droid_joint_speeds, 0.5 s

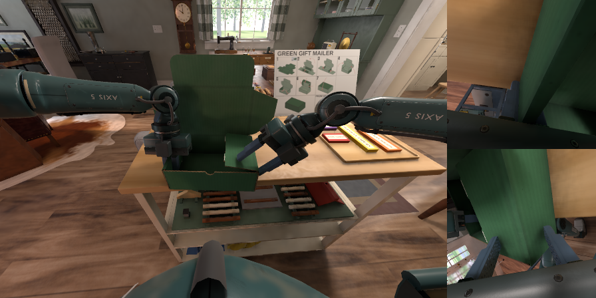R joints 114 60 -110 124 -57 46 -124, 384 -97 925, 6 68 -73, -7 -73 -68, 67. L joints 112 29 -114 96 -57 87 -127, 406 122 870, -31 4 -95, -9 -100 -1, 9. Torso joints 265. Base. Camera 114 -6 1203, 77 -5 -64, -6 -100 0

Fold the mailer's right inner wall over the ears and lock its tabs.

[0.11, -0.40, -0.04, -0.22, -0.02, 0.41, 0.24, 0.54, 0.00, 0.00, 0.00, 0.00, 0.00, 0.00, 0.00, 1.00, 0.000, 0.000, 0.000, 0.000]
